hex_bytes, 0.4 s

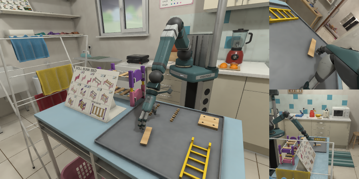R 59 431 621, 2 100 3, -56 3 -83, 96, tips 15 -24 117, 21 117 117, 4 118 119. Base. Camera 462, -2 37 93, 100 4 0

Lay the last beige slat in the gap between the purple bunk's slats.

8007FB75F800800800000800800800800800800800800800800800800
